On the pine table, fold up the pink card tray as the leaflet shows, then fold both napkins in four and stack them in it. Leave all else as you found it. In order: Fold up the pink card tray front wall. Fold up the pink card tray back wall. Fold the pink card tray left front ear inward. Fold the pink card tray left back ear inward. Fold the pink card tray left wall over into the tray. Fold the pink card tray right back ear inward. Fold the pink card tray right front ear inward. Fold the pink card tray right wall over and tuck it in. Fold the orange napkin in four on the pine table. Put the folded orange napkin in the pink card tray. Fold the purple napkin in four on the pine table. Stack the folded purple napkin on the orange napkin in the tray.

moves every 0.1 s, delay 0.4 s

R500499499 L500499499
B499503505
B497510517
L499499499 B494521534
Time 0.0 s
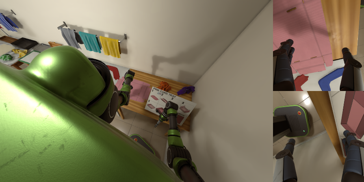C557 R558728310500600500569500572126t500425646i512574647m488574647e555650240 L472728396500600500431500428126t500575645i512426647m488426647e474644327 E544558

R497499500 B491531550
B488538561
B486542568
B485543571
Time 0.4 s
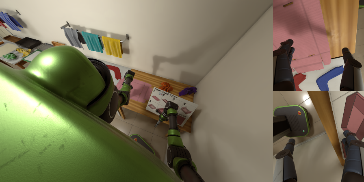C557 R556728311499600500569500572126t500425646i512574647m488574647e552650242 L470727397499600500431499428126t500575645i512426647m488426647e471644329 E544558

B486541568
B488536560
B490528549
B493519534
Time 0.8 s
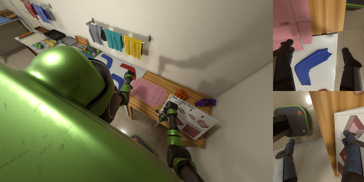C557 R558728309500600500569500572126t500425646i512574647m488574647e555650239 L472728396500600499431500428126t500575645i512426647m488426647e474644326 E544558

B497509517
B503507504
B510513499
B518525498
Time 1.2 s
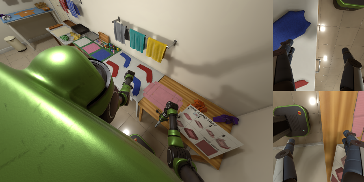C557 R559727309500600500569500572126t500425646i512574647m488574647e557650239 L473728395501600499431500428126t500575645i512426647m488426647e476645326 E544558

B525536499
B531546500
B534552500
B536554499
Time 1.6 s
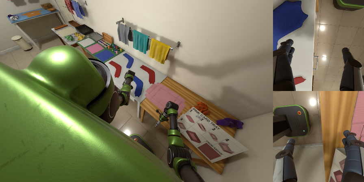C557 R557727312500600501569500572126t500425646i512574647m488574647e553650244 L471727398500600500431500428126t500575645i512426647m488426647e472644332 E544558

B536552499
B534549499
B529543499
B523535499
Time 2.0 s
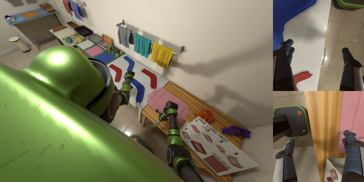C557 R558728310500600500569500572126t500425646i512574647m488574647e555649240 L472728396500600499431500428126t500575645i512426647m488426647e475644327 E544558

B516524500
B509513500
hold
hold
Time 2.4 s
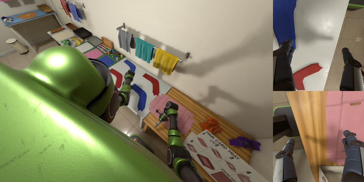C557 R558728309500600500569500572126t500425646i512574647m488574647e554650238 L472728395500600499431500428126t500575645i512426647m488426647e474644325 E544558

hold
hold
hold
hold
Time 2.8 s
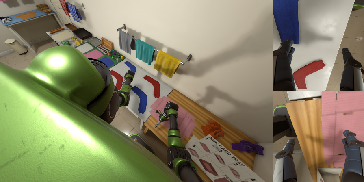C557 R558727309500600500569500572126t500425646i512574647m488574647e555650239 L472728395500600500431500428126t500575645i512426647m488426647e474645326 E544558

hold
hold
hold
hold
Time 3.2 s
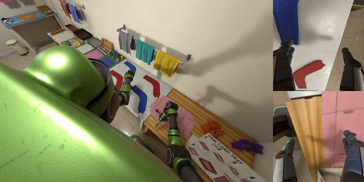C557 R558728310500600500569500572126t500425646i512574647m488574647e555650240 L472728396500600499431500428126t500575645i512426647m488426647e474644328 E544558

hold
hold
hold
E490500
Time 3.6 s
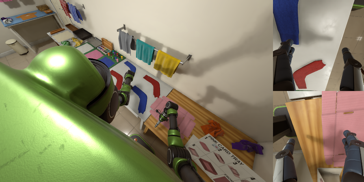C557 R558728310500600500569500572126t500425646i512574647m488574647e555650240 L472728396500600500431500428126t500575645i512426647m488426647e474644328 E544558

E466500
E432500
E400499
E379499
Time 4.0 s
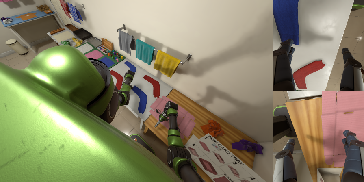C557 R558728310500600500569500573126t500425646i512574647m488574647e555650240 L471728396500600500431500427126t500575645i512426647m488426647e473644327 E543558

E375499
E390499
E421500
hold
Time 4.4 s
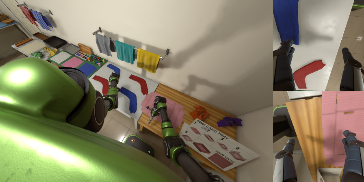C557 R528728325500600500540500592126t500425646i512574647m488574647e549650259 L418728377500600500460500408126t500575645i512426647m488426647e443644313 E524557

hold
hold
hold
hold
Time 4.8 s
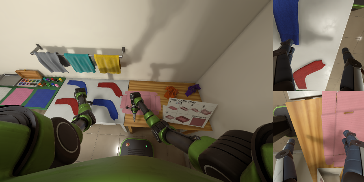C557 R493728330500600500504500600126t500425646i512574647m488574647e537650275 L372728338500600500496500400126t500575645i512426647m488426647e419644287 E502557

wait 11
R502499502501503500500t500502501i500498501m500498501 L502500503502498503500t500497501i500502501m500502501
R503498506502505499500t500507503i500495502m500495502 L504501507504497505500t500493503i500505502m500505502
R505497509503508499500t500503501i500499501m500499501 L505503510505495508500t500497501i500502501m500502501
R505495511503510499500t500509503i500493502m500493502 L506503512506495509500t500491503i500508502m500508502
R506495513503511499500t500499498i500500499m500500499 L506503513507494509500t500500499i500500499m500500499
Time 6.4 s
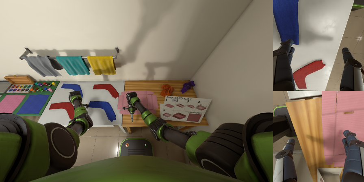C557 R489728329500600500500500600126t500425646i512574647m488574647e535650277 L368728332500600500500500400126t500575645i512426647m488426647e417644284 E500557

R506495514503512499500t500500498i500498499m500498499 L507503514508493510500t500492502i500506502m500506502
R507494515504513499500t500498497i500500498m500500498 L507502515509492510500t500503497i500498498m500498498
R507494515504513499500t500502499i500498499m500498499 L508502515509491510500t500500499i500501500m500501500
R508494515504514499500t500503499i500497499m500497499 L509501515510491510500t500490502i500509502m500509502
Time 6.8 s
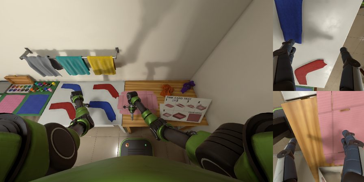C557 R491727332501600503509497600120t500432648i512569649m488569649e536650277 L369729336492600505505505400120t500568648i512431648m488431648e420646283 E500557

R508494516503515499500t500505502i500497501m500497501 L510499515510490510500t500498499i500502499m500502499
R509493517503516499500t500517503i500488502m500488502 L511499514511490511500
R509492517504517499500t500504500i500496500m500496500 L512498515512489510500t500503497i500498497m500498497
R510492517504517499500i500498499m500498499 L513497515513488510500i500501498m500501498
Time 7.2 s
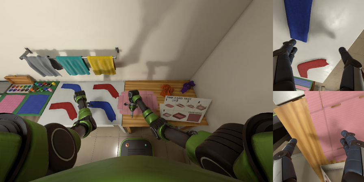C557 R492725338503600506522493597118t500432646i512567647m488567647e537650278 L370730341481597513512515402118t500568647i512432648m488432648e423648281 E500557

R511492517503518499500t500498499i500501499m500501499 L514496514513488509500t500494501i500504501m500504501
R511491517503518499500t500512501i500491501m500491501 L515495513513487509500t500498500i500502500m500502500
R511490517503519500500t500501500i500500499m500500499 L517495512514487508500t500494501i500505501m500505501
R512490517503519500500t500506500i500495500m500495500 L517494511515486507500t500488501i500510501m500510501
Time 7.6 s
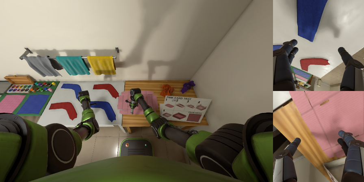C557 R495723343506599509539490592100t500442647i512559648m488559648e538649279 L373730346468592521521528406112t500565646i512436647m488436647e428650277 E500557

R512490516502519500500t500497498i500501499m500501499 L519493510515485507500t500500499i500500499m500500499
R512490516502519500500t500501499i500498500m500498500 L519492509516484506500t500495500i500504500m500504500
R512490516502520501500t500510500i500491501m500491501 L521491508516484505500t500503499i500499499m500499499
R512490516502520501500t500501500i500499500m500499500 L522491505516484504500t500497500i500502500m500502500
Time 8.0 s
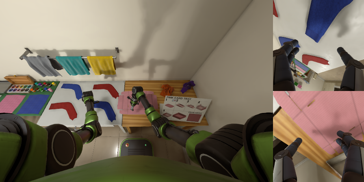C557 R498721349509599510556487581095t500445647i512557648m488557648e540649280 L377729351456585528530544415103t500560646i512440647m488440647e432652273 E500557

R513490515501520501500t500508500i500494500m500494500 L523490504516483503500t500500499
R512489514501520501500t500497499i500500499m500500499 L524491502516483501500t500498500i500502500m500502500
R512488514501520502500t500504500i500499500m500499500 L525490501517482500500t500491500i500507500m500507500
R512489514501520502500t500498499i500500499m500500499 L526490499517482499500t500499500i500501500m500501500
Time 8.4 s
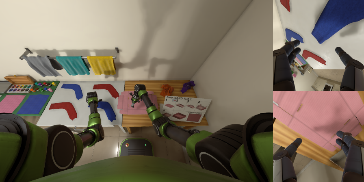C557 R502718355511599510573485567087t500449646i512553648m488553648e541649281 L383726354445576533540559430095t500556646i512444647m488444647e437654268 E500557

R512489513500519502500t500500499i500498500m500498500 L527490497517482498500t500492500i500505500m500505500
R511489512500519502500t500503500 L528490495517482497500t500503500i500501500m500501500
R511489512500518503500t500502500i500498500m500498500 L529491494516482496500t500501499i500502499m500502499
R510489511500518503500t500505500i500497500m500497500 L529491493516481495500
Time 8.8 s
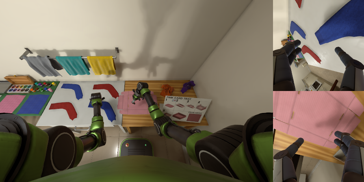C557 R505714359511599509586486549083t500451646i512551647m488551647e543649282 L390723355437569535551571451087t500551646i512447647m488447647e440656262 E500557

R511489511500518503500t500510500i500492500m500492500 L530491492516481493500t500499500i500502500m500502500
R510489511499517503500t500501500i500500499m500500499 L531492490516481492500t500495500i500503500m500503500
R509489510499517504500t500508500i500494500m500494500 L531492489515482491500t500497500i500503500m500503500
R509489509499516504500t500498500i500498500m500498500 L532493487514482490500t500494500i500505500m500505500
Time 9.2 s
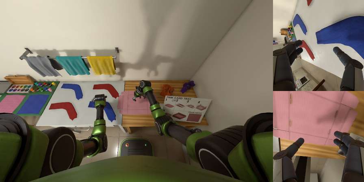C557 R509711364510599506594488531080t500452646i512549647m488549647e544649283 L399720354432565534561576476085t500551646i512449647m488449647e443657255 E500557

R508490508499515504500t500501500i500496500m500496500 L533492487514482488500t500498500i500503500m500503500
R508490508499514503500t500498500 L534493486513482487500t500495500i500504500m500504500
R507491508500513503500t500501500i500496500m500496500 L534493485513482486500t500499500
R507491507500512503500t500505500i500497500m500497500 L534493485512483485500t500496500i500503500m500503500
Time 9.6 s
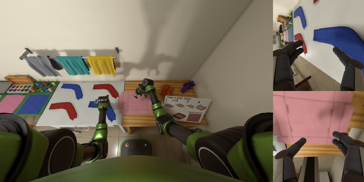C557 R511708367507600503599492512069t500459646i512545647m488545647e546649283 L408718352431566530569572502079t500548645i512452646m488452646e444657248 E500557

R506491507500512503500t500503500i500497500m500497500 L534493485511483485500t500499498i500502499m500502499
R506492506499511503500t500505500i500496500m500496500 L535493484511484484500t500497500i500503500m500503500
R505493505499509503500t500511498i500490499m500490499 L536493484510484483500t500499497i500503496m500503496
R504495503499506502500t500499500i500499500m500499500 L536493483509485482500t500497500i500503500m500503500
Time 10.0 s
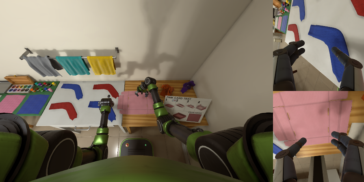C557 R514705370504600501600496497066t500458646i512541647m488541647e547649284 L419716347435571526576560526071t500544646i512456646m488456646e444657241 E500557

Rt500497500i500501500m500501500 L536492484508485482500t500491498i500507499m500507499
L535491484507486482500t500499497i500500499m500500499
L535491484506486482500t500494499i500505499m500505499
R500499499 L535490484506487481500t500504497i500498496m500498496
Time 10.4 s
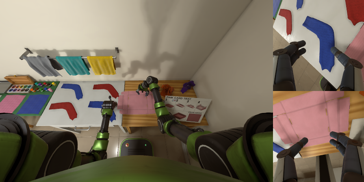C557 R515703372501600500599499486055t500464645i512537647m488537647e548649284 L428714343442578524578544544066t500542645i512459646m488459646e444657235 E500557

L535490484505488481500t500500499i500499500m500499500
L535489484505488481500t500491497i500506499m500506499
L534488484504489481500t500499493i500502493m500502493
L533487485503490481500t500500493i500501493m500501493
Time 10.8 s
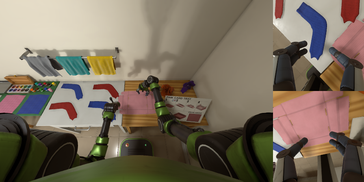C557 R516702373500600500599500483058t500462645i512537646m488537646e548649285 L440712338455586523577525559058t500537642i512463644m488463644e442656229 E500557

L532487485502491481500t500503493i500498493m500498493
L531486485502491482500t500499495i500501494m500501494
L530486485502491482500t500495499i500503499m500503499
L528486486501492483500t500497497i500502496m500502496
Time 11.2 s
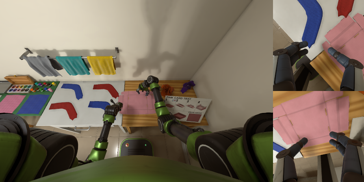C557 R516702373500600500599500483059t500461645i512537646m488537646e548649285 L453709333472593522570504571049t500533637i512467639m488467639e440654222 E500557

L527485486501493483500t500497499i500502500m500502500
L525486487500494484500t500491496i500507498m500507498
L524486487500494485500t500498499i500504498m500504498
L522486488499495486500t500499499i500502498m500502498
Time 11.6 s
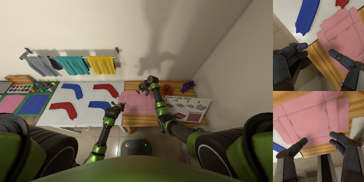C557 R516702373500600500599500484059t500461645i512537646m488537646e548649285 L463704329489597523562489578048t500533632i512467634m488467634e437653218 E500557

L520487489500495487500t500500499i500502498m500502498
L514490492t500501500i500500499m500500499
hold
L503497498500500498500i500500501m500500501
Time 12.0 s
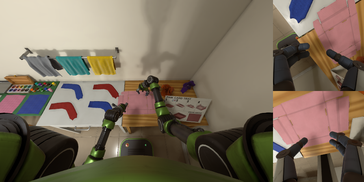C557 R516702373500600500599500484059t500461645i512537646m488537646e548649285 L471700325504597522553479582038t500527629i512472631m488472631e435651214 E500557

L501499499
hold
hold
hold
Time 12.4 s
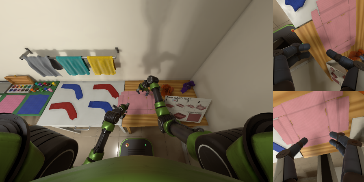C557 R516702373500600500599500484059t500461645i512537646m488537646e548649285 L476697323512597523548474584039t500528629i512473630m488473630e433650213 E500557

hold
hold
R500499498 L501499498
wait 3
L500500499
R501502499e500504500 L500503499e500504501
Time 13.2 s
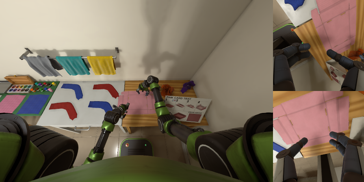C557 R516702373500600500599500484059t500461645i512537646m488537646e548649285 L476697322513597522548474584039t500529629i512473631m488473631e433650213 E500557

R501509499e500510500 L500509499e500510501
R501517499e500518500 L500518499e500518501
R500525499e500524500 L500526499e500524500
R500532499e500528500 L500533499e500528500
R500534499e500529500 L500534499e500529500
R500532499e500529500 L500532499e500529501
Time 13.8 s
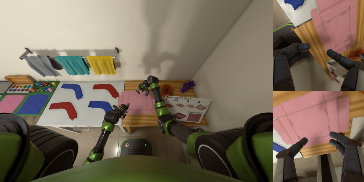C557 R516702373500600500599500484059t500461645i512537646m488537646e548650285 L476697322513597522548474584039t500529629i512473631m488473631e433651213 E500557

R500529499e500529500 L500528499e500529501
R500529499e500529500 L500528499e500529501
R500528499e500529500 L500528499e500529501
R500527499e500529500 L500528499e500529501
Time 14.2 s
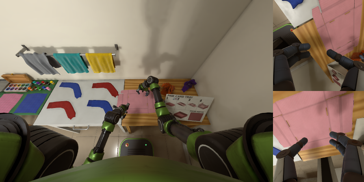C557 R516704372500600500599500484059t500461645i512537646m488537646e548650284 L476699322513597522548474584039t500529629i512473631m488473631e433652213 E500557

R500527499e500529500 L501528499e500529501
R500527499e500529500 L501528499e500529501
R500528499e500529500 L501528499e500529501
R501526499e500529500 L500526499e500529501
